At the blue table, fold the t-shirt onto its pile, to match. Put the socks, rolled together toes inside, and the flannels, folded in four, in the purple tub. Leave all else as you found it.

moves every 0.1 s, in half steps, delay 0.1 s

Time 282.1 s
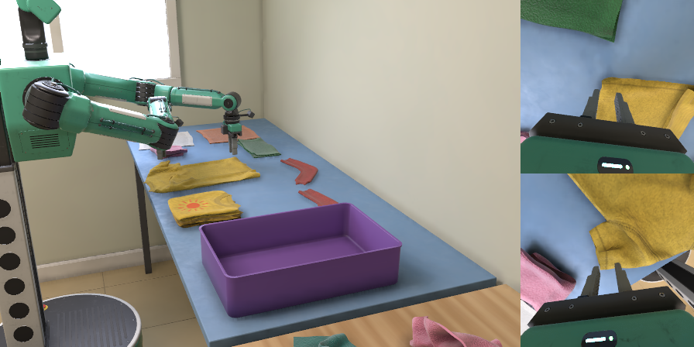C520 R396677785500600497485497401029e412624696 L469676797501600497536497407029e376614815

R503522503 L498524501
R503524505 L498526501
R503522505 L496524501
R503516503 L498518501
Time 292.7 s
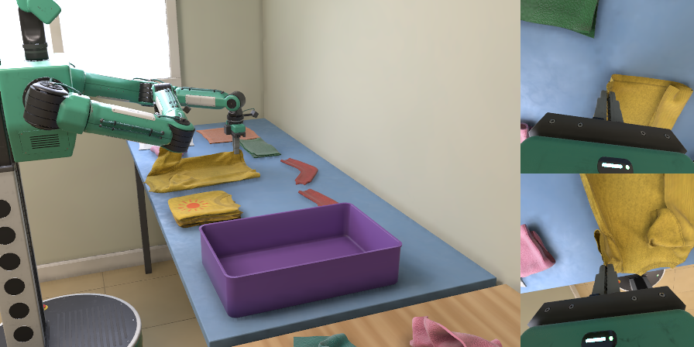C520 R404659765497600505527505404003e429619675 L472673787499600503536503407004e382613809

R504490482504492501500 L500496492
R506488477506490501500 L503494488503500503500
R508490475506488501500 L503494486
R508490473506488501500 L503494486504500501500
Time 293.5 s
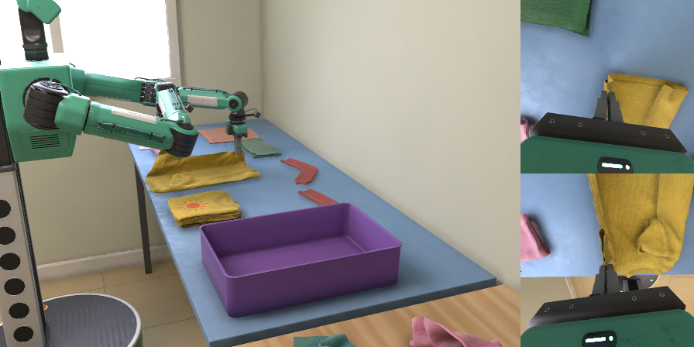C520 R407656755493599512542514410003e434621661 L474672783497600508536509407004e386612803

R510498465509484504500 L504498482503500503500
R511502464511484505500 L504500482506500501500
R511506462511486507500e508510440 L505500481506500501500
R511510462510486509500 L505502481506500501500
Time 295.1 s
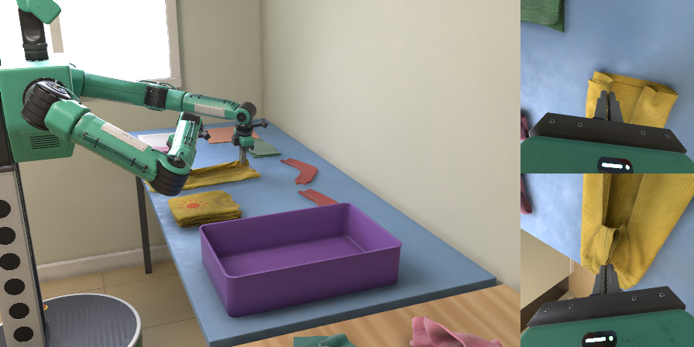C520 R417671728464587532565549441003e430635619 L479678771491597522535524410004e394612785

R501524486507492506500 L499508498504500501500
R503522488505494505500 L497506495
R502518490503496503500 L497504495502502500500
L498502500
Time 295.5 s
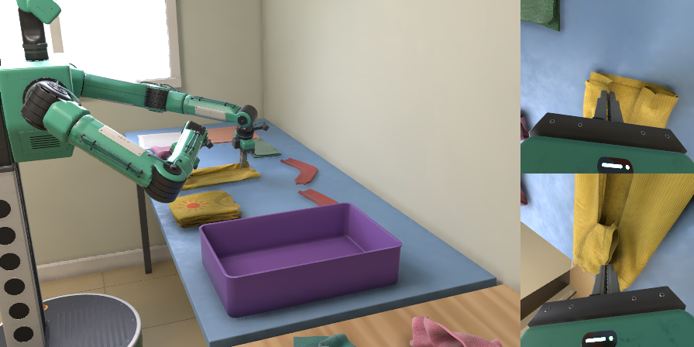C520 R418676725458584534565554447003e428638615 L479680770490597524535526410004e395613783

R498500500
hold
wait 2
L496498501
R498498501 L495498503
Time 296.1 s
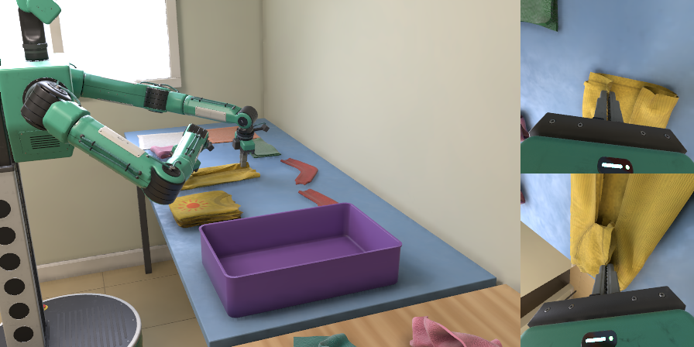C520 R418677724458584534566554447003e428638615 L479681770491597524534526410004e395613783

R497498503
hold
hold
hold
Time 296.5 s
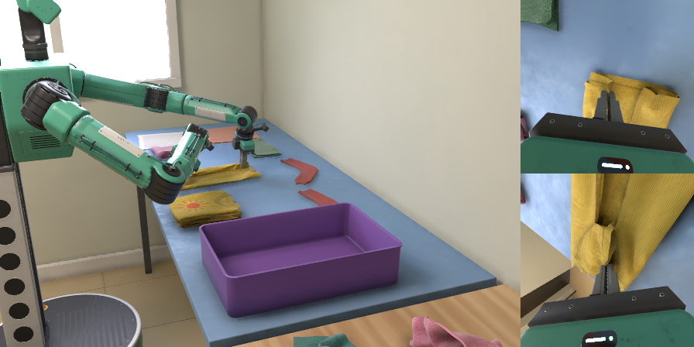C520 R418677725458584534566554447003e428638615 L479681770490597524535526410004e395613783

hold
R498498500502500500510 L496496501500498500506
R498498500501500502514 L496496499500498500513
hold
R499498498500500500519 L499496498500500500505
L499496496498500500500
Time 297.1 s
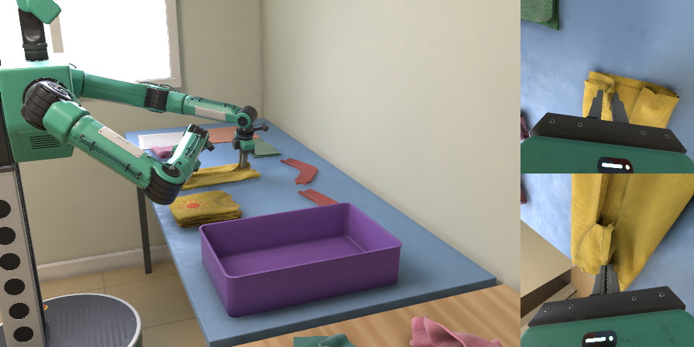C520 R418677725457584534565555448009e428638615 L479680770490597524535526410022e395613783

R501496496 L498496493
R503496495497500497500 L501496488495500497500e503494495
R508494492495500495500 L502496482493500496500
R511492490497500495500 L505494479491500496500
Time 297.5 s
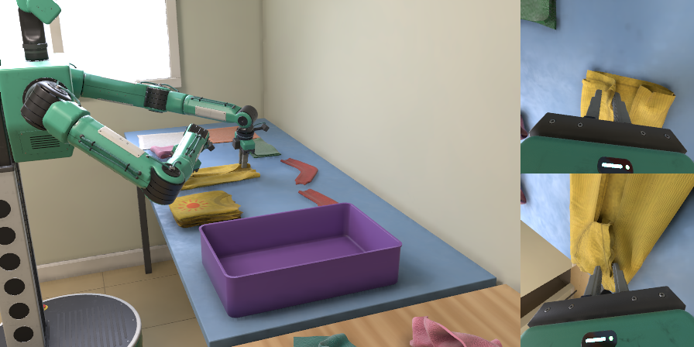C520 R419676724459585533566553447022e428637615 L480680768491597521536523409022e395612783

R513492489497498495500 L506496477491500496500
R513492487496498493500 L502494484491502496500
R513490487496496491500 L500492492490504498500
R513484489496494489500 L499486498490508498500
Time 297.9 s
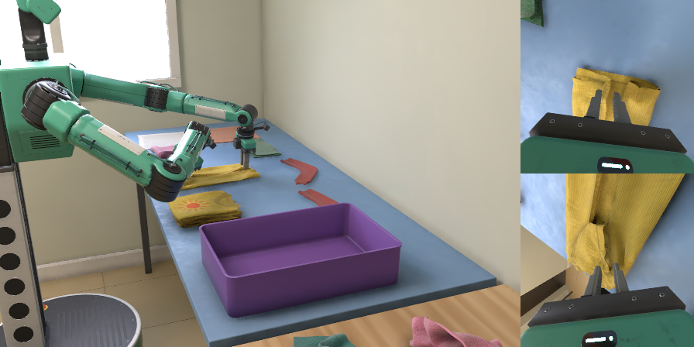C520 R423675721462587531569549446022e429635613 L481679764494599515535516408022e395613784

R513478491495492488500 L498480500491510496500
R513472489495490488500 L497472503491510496500
R513466489496490489500 L499468506490510498500
R513464489497490487500 L499462506490512498500
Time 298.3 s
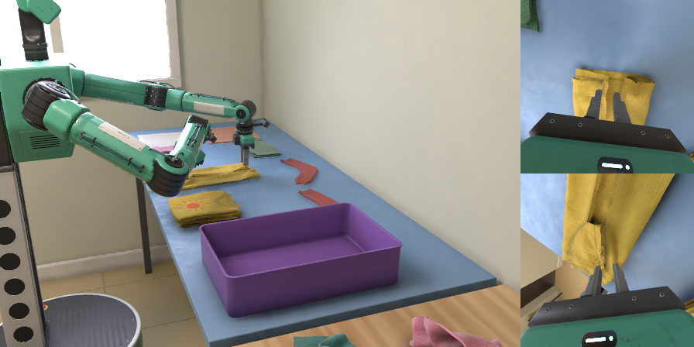C520 R426670718468591525576541449022e432630614 L481675764497600508529509405022e393611789

R511464488497490487500 L496462507492510498500
R506476493 L497474505494506499500
hold
R498498500498500500500 L498498501
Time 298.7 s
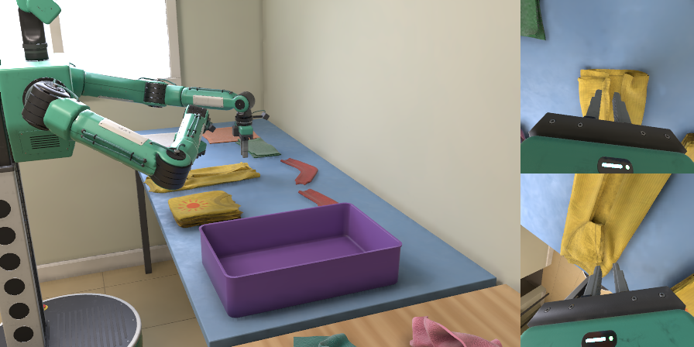C520 R428664717473594522581535453022e434626614 L481669765499600503523503403022e392610792

hold
hold
R509496504500496498500e505490505 L494494507500506498500
R523494508503492497500 L493490513499512498500
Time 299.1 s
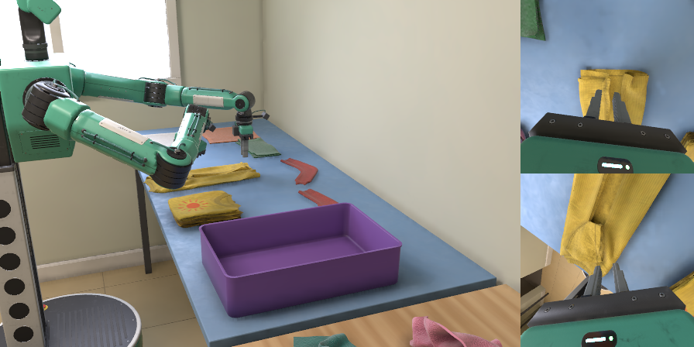C520 R428664717473594522581534453022e434625614 L481669766499600503522503403022e392610793

R531492509503490495500 L494490517499516498500
R533492510501488494500 L494492517499518498500
R536492511502486492500 L493490519497520497500
R538492513504486493500 L492488523497522497500
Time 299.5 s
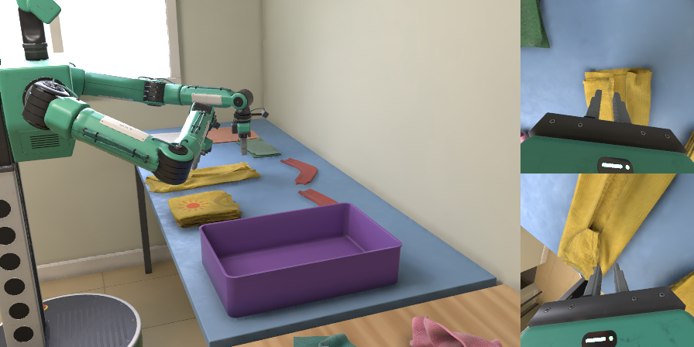C520 R436663719475595521586532461022e436623617 L480667769501600502510502401022e390609797

R542492514504484493500 L492490523497524495500
R544492515502484490500 L493490521497524495500
R546494515502482490500 L491492520497526497500e491492519
R548494516504482491500 L492490523497528497500
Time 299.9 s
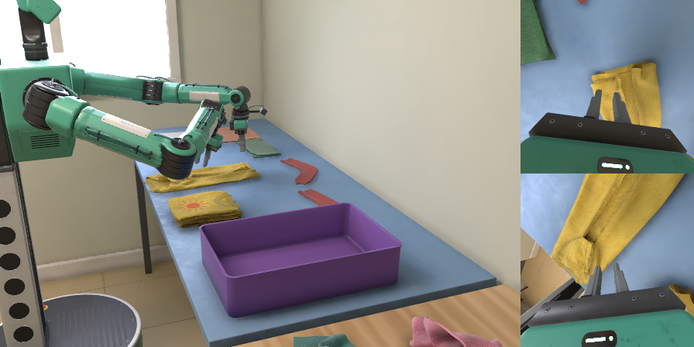C520 R446661722478595520592527472022e438620622 L479665774504600499492499400022e387609803

R550494516505482489500 L493492521497530495500
R552494516505480489500 L493494519497530495500
R551496518505480489500 L494496517497530495500
R551498518505480489500 L494496515495530495500
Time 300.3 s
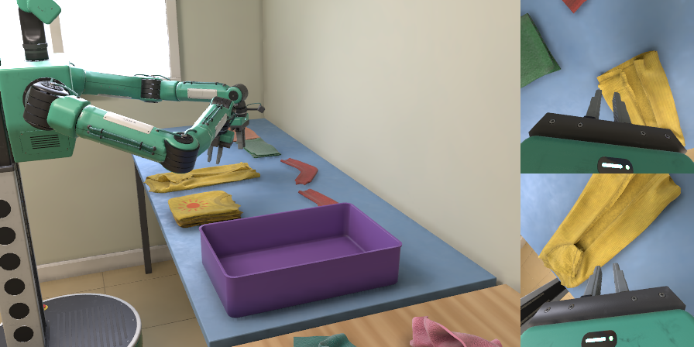C520 R457660726482596520597521487022e439618628 L478664779506600496469498405022e384608807

R552498516503480488500 L495496511495532495500
R549496518503480488500e507480532 L498496510497532495500
R549498518505480489500 L499496506497532495500
R549500518505480489503 L500498502497530495503
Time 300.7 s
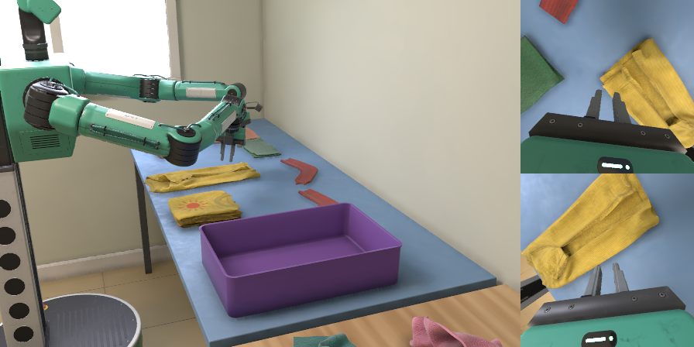C520 R469660730486597521599513503022e440614634 L478664782508599491447497415022e382609810

R547502517503482488500 L500500500499530494500
R542504520501484488500 L500502500499528494500
R538510523500484490500 L500504500499526494500
R535512525500484490500 L500506500501526494500
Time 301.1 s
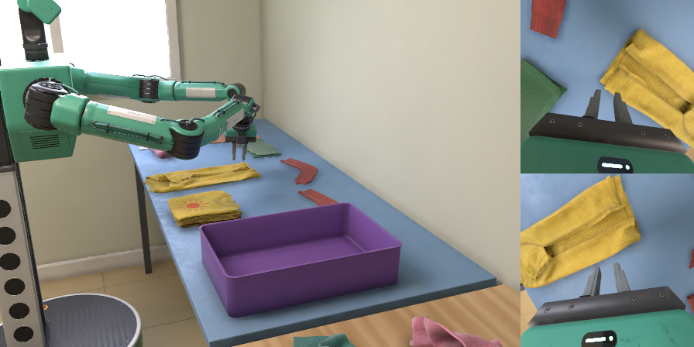C520 R479662734491597521598505517025e441612642 L479664782510599488430499429025e381610811

R533514526502486490500 L500508500501526494500
R531514526502486490504 L500510498501524494504
R527516525500488490500 L499510498499522496500
R525516524500488492503 L499508498499520496500
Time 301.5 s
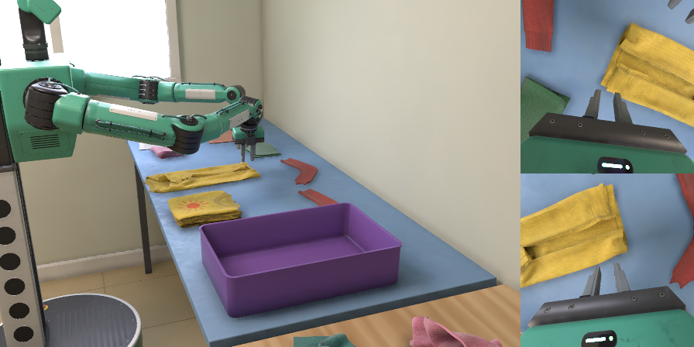C520 R487665740495598520596499528029e440612651 L479667782512598487418502444029e381611811

R522516522502490492500 L500508498501518496500e501498494
R520514519502490492500 L500508498501518496500
R517514516501492494500 L500506498501516496500
R513510513499492494500 L499506498501512496500
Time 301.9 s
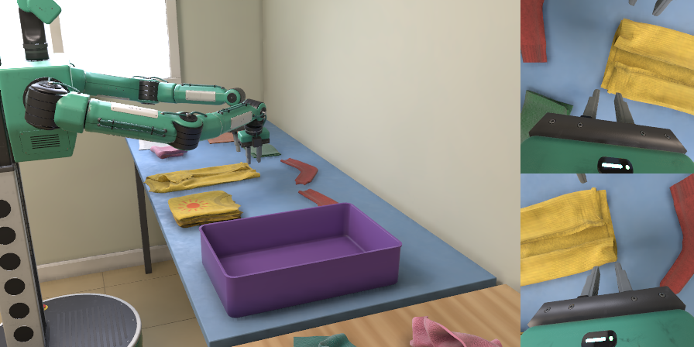C520 R492669745499598521593494536029e438611660 L479669782513598485410505456029e381611811

R507504506 L499502498500508498500
hold
R499498498
hold
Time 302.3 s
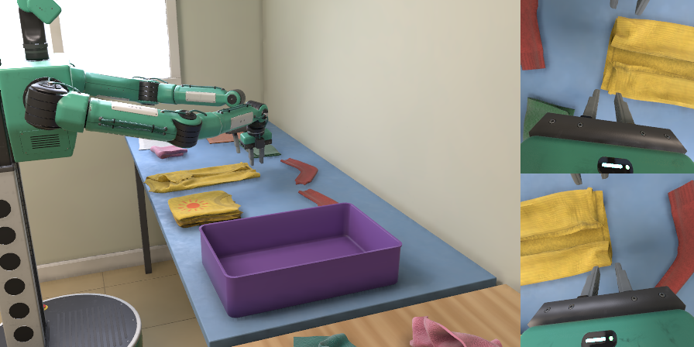C520 R494670747500598520592492539029e437611662 L480670782513598484408506460029e381612810

hold
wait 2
L499498498
R497496495
hold
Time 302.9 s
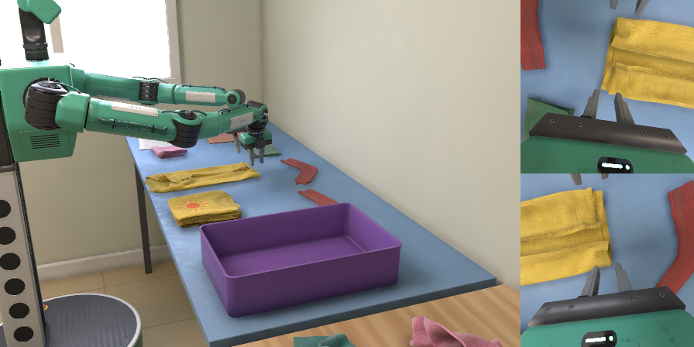C520 R494670747500598520592492539029e437611661 L480670781513598484408506460029e381612810

hold
hold
R498506501500500502503 L499506496500500500505
R495514503499500504505 L499514494500500502509
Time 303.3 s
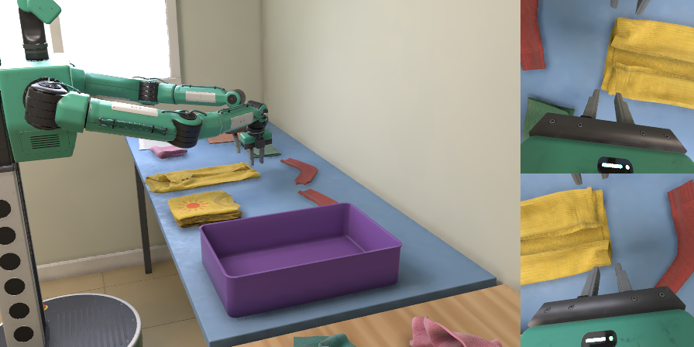C520 R494671747500598520592492539032e437611662 L480671781513598484408506460034e381612810

R495522503499500506500 L500522492499500504500
R495526503497500505500 L500524490499500504505
R495526505497500505500 L498526489501500504500
R495524505497498503504 L498526491501500504503
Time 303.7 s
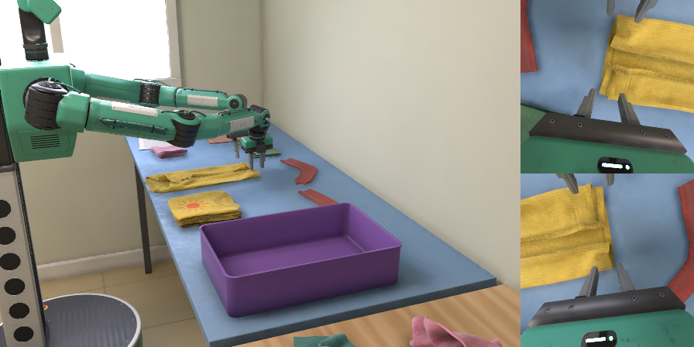C520 R494677748495598518592497539034e434612669 L480676780510598484408503460043e383614806

R495520503497500503500 L500522492499500504500
R496516501497500503500 L499516494499500504500
R496508499 L499508496
hold
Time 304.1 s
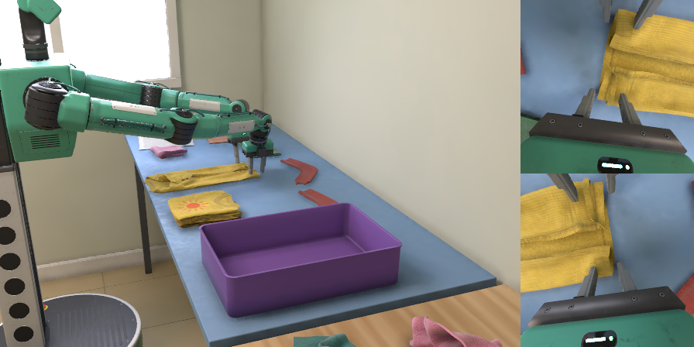C520 R494681749493598516592500539038e431612675 L481681779507598483408500460046e384616803

hold
L497496497
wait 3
R495496497
R493496496
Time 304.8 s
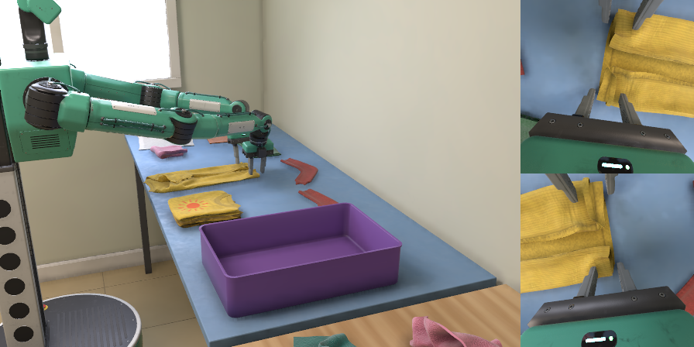C520 R494681749493598516592500539038e432612675 L480681779507598483408500460046e384616803

hold
hold
hold
R497502495 L498504500
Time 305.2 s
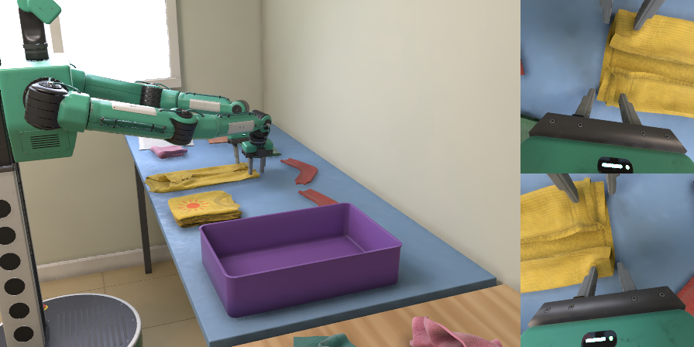C520 R493681749493598516592500539038e432613674 L480681778507598483408500460046e384616803

R497506495 L498508500
R497508495 L498510500
R497508497 L498510500
L498506500
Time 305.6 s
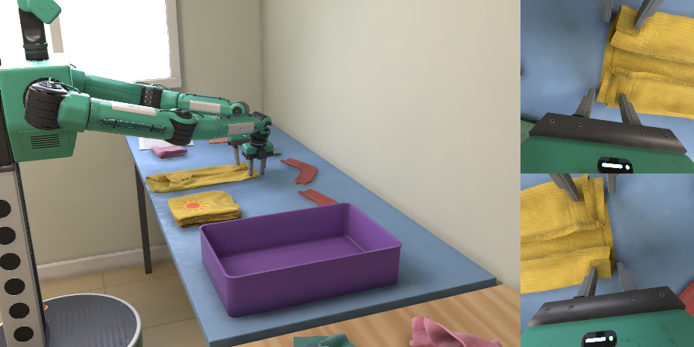C520 R494683749493598516592500539038e431613676 L481683779507598483408500460046e384617802

hold
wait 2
R495498497 L499498498
R495502497 L499502498
R495504497 L499504498
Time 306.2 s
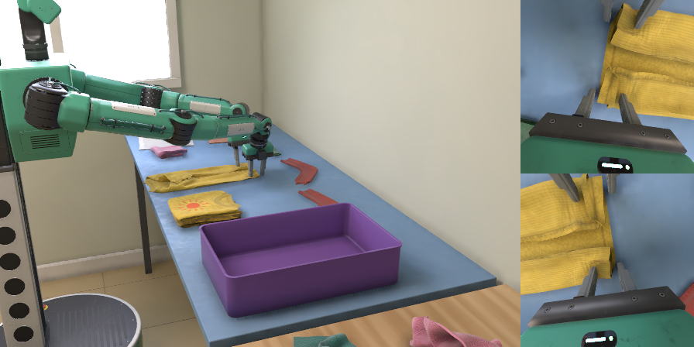C520 R493683749493598516592500539038e431614676 L481684779507598483408500460046e385617802

R495504497 L497504497
R497504497 L497504497
R497504497 L499504498
R495504497500500500495 L497504497500500500494
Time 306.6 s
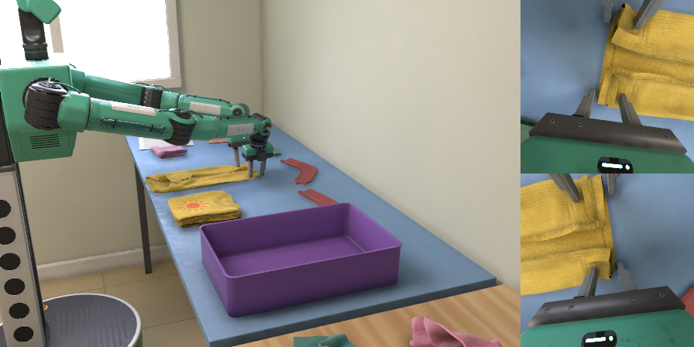C520 R493684749493598516592500539038e430613677 L481684779507598483408500460046e385617801

R491504496 L495504497
R491504496500500500490 L493504496500500500491
R491504494 L491504494
R491504494500500498497 L491504496500500498490
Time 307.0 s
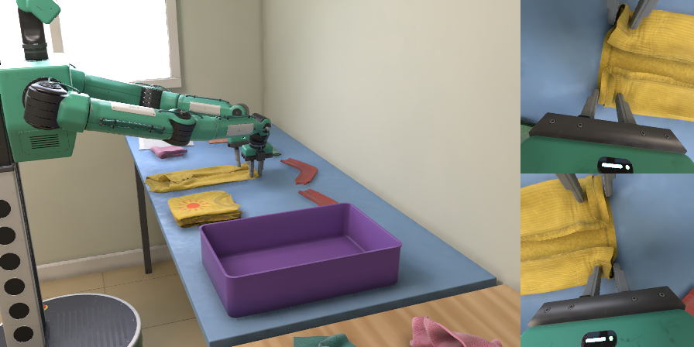C520 R492684749492598516592501539023e431614675 L480684778507598483408500461033e384618802

R491506494 L491504496502500499490
R491506494500500500494 L491506496502500500496
R489506493 L489506495
R491506494500500500496 L491504496500500500492
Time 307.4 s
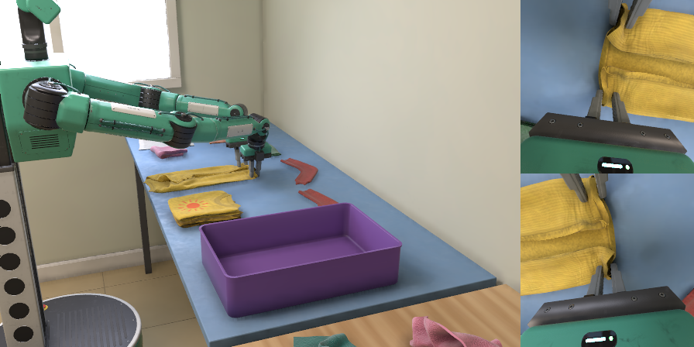C520 R491684748493598516592500539014e432615672 L478684777507598484408500461019e383618804

R489506493 L491504496
R491506494500500500496 L491506496500500500496
R491506494 L489506495
R493506496 L490504498
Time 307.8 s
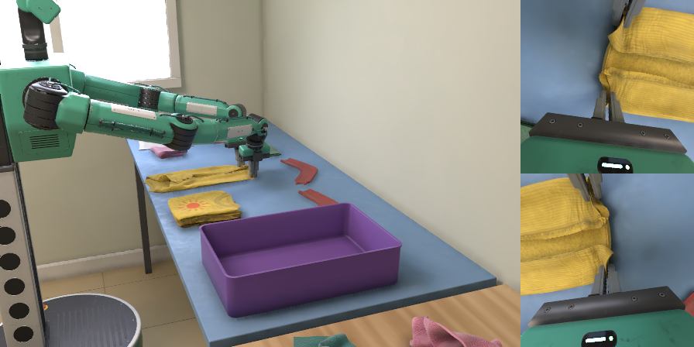C520 R490684748493598517592500539005e433616669 L477684777507598484408500461006e382619805

R493506496
L496506499
L497506497
hold
